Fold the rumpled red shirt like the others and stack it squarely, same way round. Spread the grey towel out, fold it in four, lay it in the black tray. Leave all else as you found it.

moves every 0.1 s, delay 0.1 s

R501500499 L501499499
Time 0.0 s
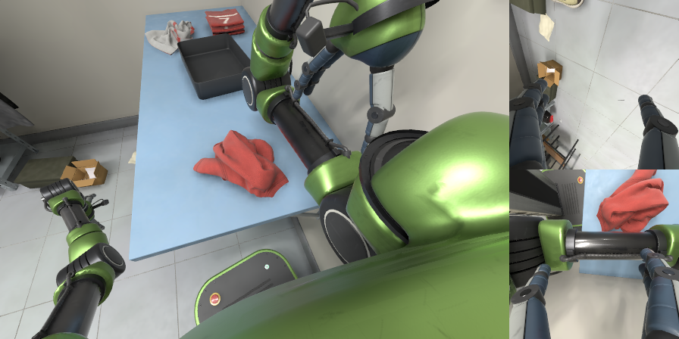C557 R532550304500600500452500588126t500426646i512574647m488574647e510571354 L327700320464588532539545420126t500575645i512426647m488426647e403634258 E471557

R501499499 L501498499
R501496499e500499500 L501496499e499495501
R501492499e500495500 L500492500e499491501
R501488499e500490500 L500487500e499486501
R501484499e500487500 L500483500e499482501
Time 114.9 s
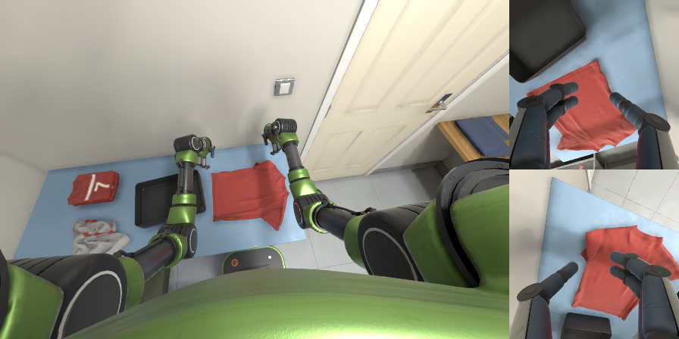C563 R522704389500600500556500417046t500468645i512531646m488530646e548649289 L445704368500600500537500593045t500532646i512469647m488470646e444652265 E492562

R497499505500501500500
R499499501 L500499501
hold
hold
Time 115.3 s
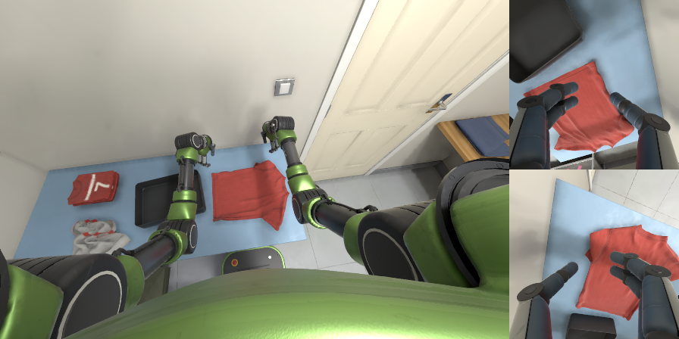C563 R521704391500600500555500417046t500468645i512531646m488530646e548648291 L445704370500600500537500593045t500532646i512469647m488470646e444651267 E492562

hold
R500501499 L500501499
R500506499e500506501 L500506499e500507501
R500514499e500514501 L500514498e500515501
R500523499e500523501 L501523498e500523501
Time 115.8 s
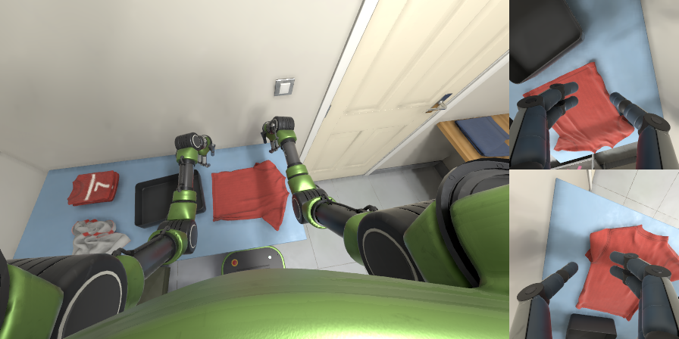C563 R521705391500600500555500417046t500468645i512531646m488530646e548648291 L445705370500600500537500593045t500532646i512469647m488470646e444651267 E492562

R500530499e500527501 L500530499e500527501
R500533499e500528502 L500533499e500528501
R500531499e500528501 L500532499e500528501
R500530499e500528501 L500530499e500528501
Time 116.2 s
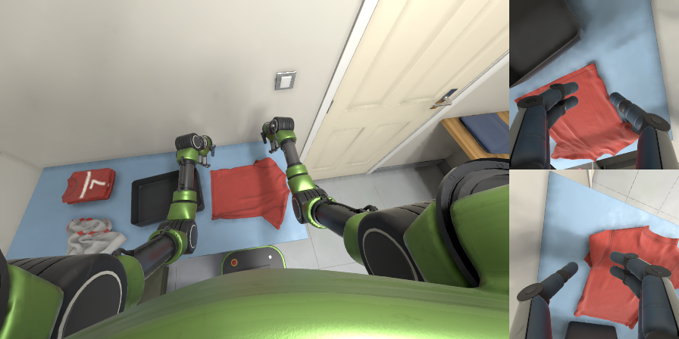C563 R521706391500600500555500417046t500468645i512531646m488530646e548648291 L445706370500600500537500593045t500532646i512469647m488470646e444651267 E492562

R500528499e500528501 L500528499e500528501
R501528499e500528501 L500527499e500528501
R501528499e500528501 L500527499e500528502
R500527499e500528501 L500527499e500528502
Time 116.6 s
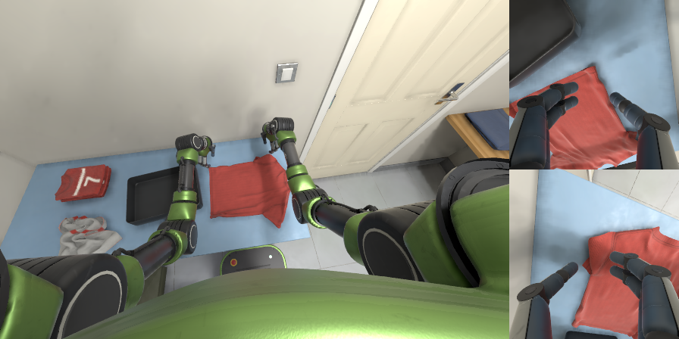C563 R521706391500600500555500417046t500468645i512531646m488530646e548648291 L445706370500600500537500593045t500532646i512469647m488470646e444651267 E492562

R500526499e500528501 L501526499e500528502
R500522499e500528501 L501522499e500528502
R500515499e500521501 L500515499e500521501
L500507499
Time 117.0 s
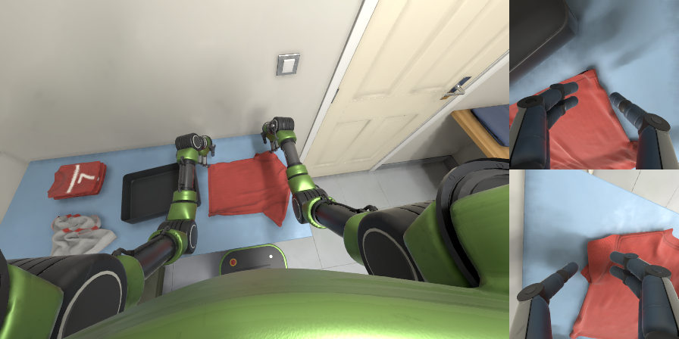C563 R521705391500600500555500417046t500468645i512531646m488530646e548646291 L445705370500600500537500593045t500532646i512469647m488470646e444650267 E492562

hold
hold
hold
R499502499500498500500 L502504499
R498505499501496500500 L504509500
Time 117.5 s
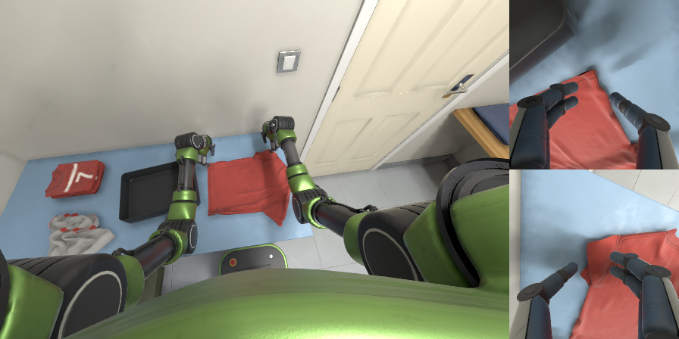C563 R521704391500600500555500417046t500468645i512531646m488530646e548648291 L445704370500600500537500593045t500532646i512469647m488470646e444651267 E492562

R496511499501492500500 L506515500
R495516498501490500500 L507520501501499501500
R496521498500490500500 L506524500
R498523499500492500500 L504525500
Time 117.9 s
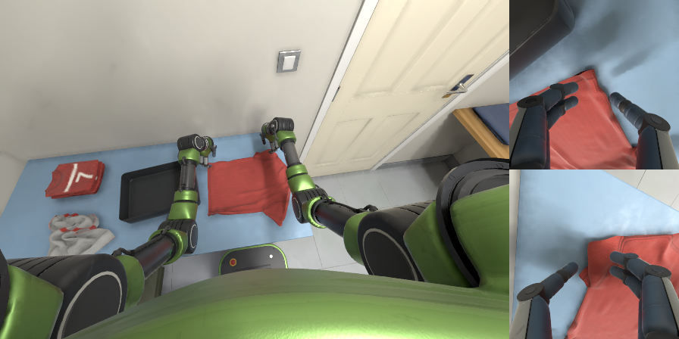C563 R520708391500600500562500421046t500468645i512531646m488530646e548647292 L447709370500600500537500593045t500532646i512469647m488470646e445651267 E492562

R499521499 L502522499
R500517499 L500517499
R500510499
hold
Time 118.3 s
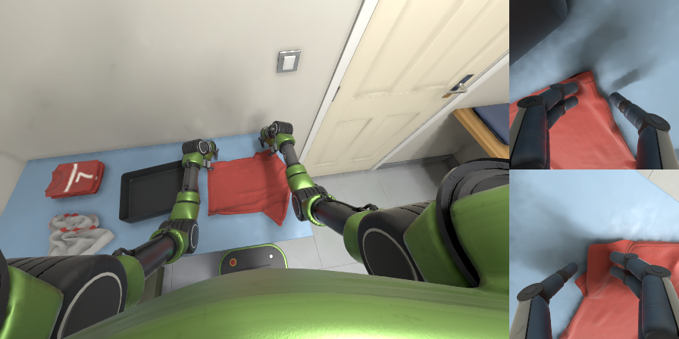C563 R519715390500600500566500425046t500468645i512531646m488530646e548647293 L448716370499600500536500593045t500532646i512469647m488470646e445651268 E492562

hold
hold
L501500499
R500501499 L501501499
R500502499
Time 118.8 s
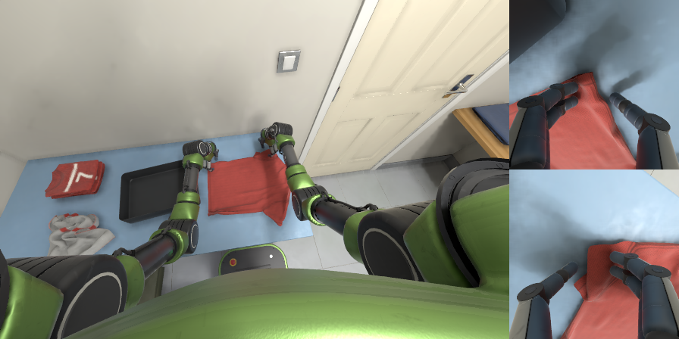C563 R519716391500600500566500425046t500468645i512531646m488530646e548647293 L448717371499600500536500593045t500532646i512469647m488470646e445651268 E492562

R500503499 L500501499
R500503499
R500504499
R500503499 L500501499
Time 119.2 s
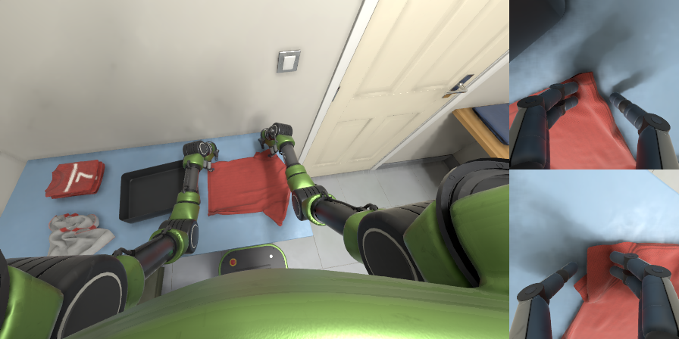C563 R519717391500600500566500425046t500468645i512531646m488530646e547646293 L448717371499600500536500593045t500532646i512469647m488470646e445651268 E492562

R500503499
R501503499 L500501499
R501503499m500501500
L500501499
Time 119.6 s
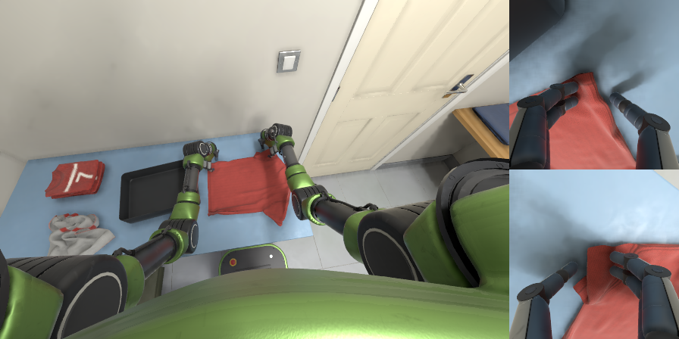C563 R519718391500600500566500425045t500468645i512531646m488530646e547646294 L448718371499600500536500593045t500532646i512469646m488470646e445651268 E492562

Rm500501501
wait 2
Rt500502500i500498500m500498500 Lt500497500i500502501m500502501
Rt500505500i500496500m500495500 Lt500495500i500505500m500504500
Ri500496500 Lt500495500m500505500
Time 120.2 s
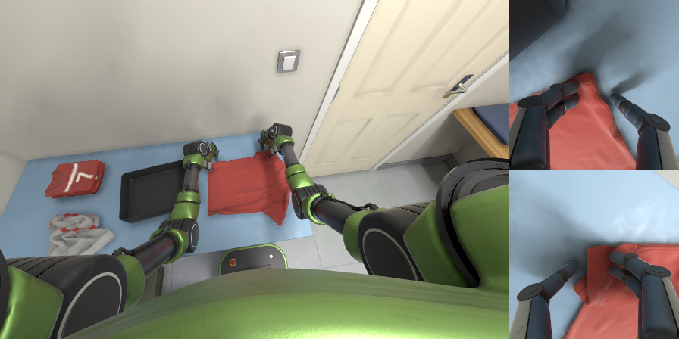C563 R519718391500600500566500425044t500469645i512530646m488529646e547646294 L448718371499600500536500593043t500530646i512470647m488471647e445651268 E492562

R500502499t500505500i500496500m500496500 Lt500495500i500505500m500505500
Rt500505500i500496500m500496500 Lt500495500i500505500m500505500
Rt500505500i500496500m500496500 Lt500495500i500505500m500505500
Rt500505500i500496500m500496500 L500501500t500495500i500505500m500505500
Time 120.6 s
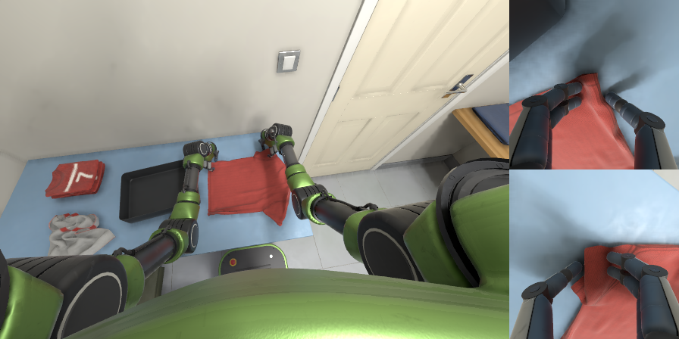C563 R519718391500600500566500425033t500475645i512526646m488525646e547646294 L448718371499600500536500593031t500524646i512476646m488476646e445651268 E492562

Rt500505500i500496500m500496500 Lt500495500i500504500m500504500
Rt500505500i500496501 Lt500495500i500504500m500504500
Rt500505500m500497501 L500502499t500495500i500504500m500504500
R500502499t500505500i500496501m500497501 Lt500495500i500504501m500504501
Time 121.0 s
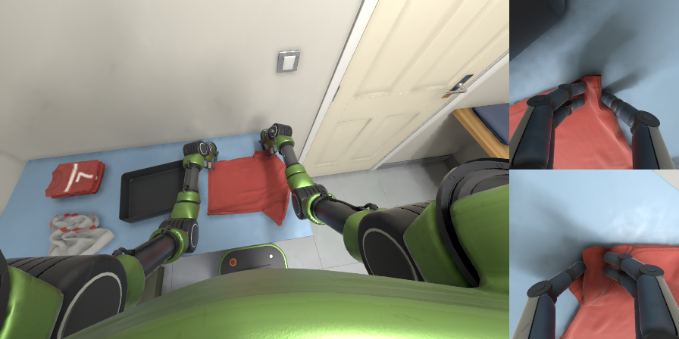C563 R519718391500600500566500425023t500481645i512521646m488521646e547646294 L448718371499600500536500593020t500518646i512481646m488481646e445651269 E492562

R500503499t500505500i500495500m500496501 L500501499t500495500i500504501m500504501
Rt500505500i500495500m500496500 Lt500495500i500504501m500504501
R500503499t500505500i500495500m500495500 L500502500t500495500i500505500m500505500
Rt500505500i500496500m500496500 Lt500494500i500506500m500506500
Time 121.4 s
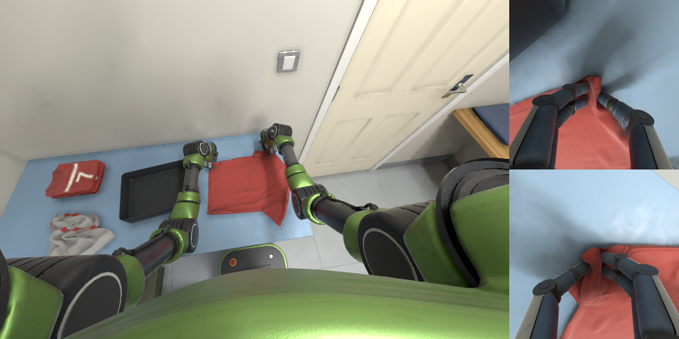C563 R519718391500600500566500425012t500487645i512516646m488517646e547646295 L448718371499600500536500593009t500512646i512486647m488485647e445651269 E492562

R500502499t500505500i500496500m500496500 Lt500494500i500506500m500505500
Rt500505500i500496501m500496501 Lt500494500i500505500m500505500
Rt500505500i500496501 Lt500493499i500505500m500505500
Rt500506499i500496500m500496500 Li500506500m500506500
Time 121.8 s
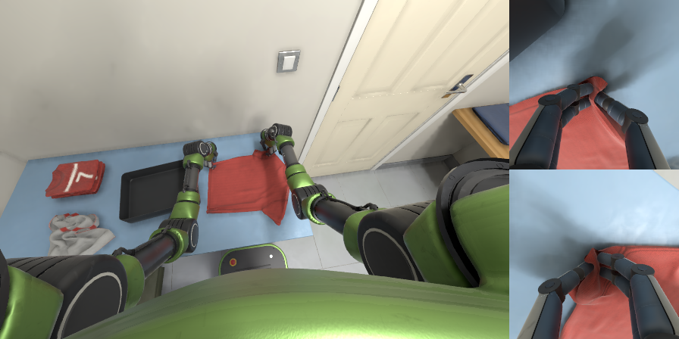C563 R519718391500600500566500425004t500492646i512513646m488513646e547646295 L448718371499600500536500593000t500507647i512491647m488490647e445651269 E492562

Rt500507500i500494500m500495500 L500502499t500497499i500504500m500501500
Rt500502499m500494500 L500502499t500487494i500509496m500509496
Rt500507497i500495498m500496498 Lt500475486i500518491m500518491
Rt500519490i500485494m500486494 L500501499t500467478i500525486m500525487
Rt500529482i500478489m500478489 Lm500525487
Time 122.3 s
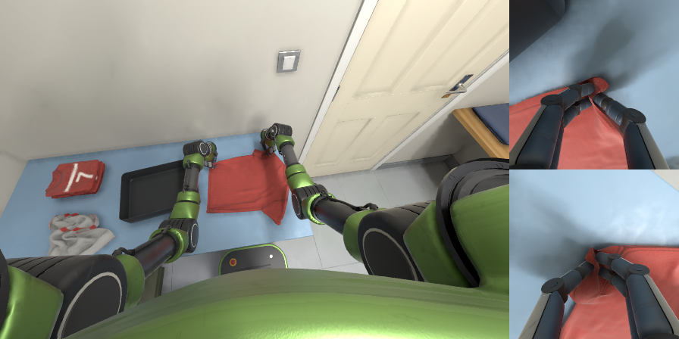C563 R519718391500600500566500425001t500493647i512510647m488511647e547646295 L448718371499600500536500593000t500506647i512492647m488491647e445651269 E492562

Rt500532478i500475487m500475487 L501501499
R500502498 L501502499
Rm500476488
hold
hold
R500503498
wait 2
R500500498 L500500499
R501497498 L500498498
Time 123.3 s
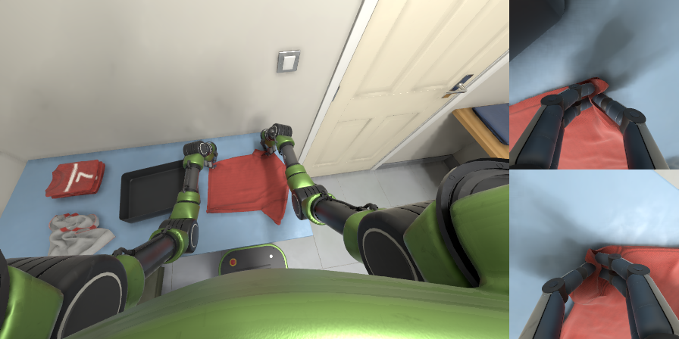C563 R519718391500600500566500425000t500495646i512510646m488510646e547646294 L448718371499600501536500593000t500505646i512492647m488492647e445651269 E492562

R501493496501500500500 L500496498501501499500
R501488495t500530480 L500493497
R501483492502500501500 L500490495502501499500
R501479490503500501500 L500488494502500500500
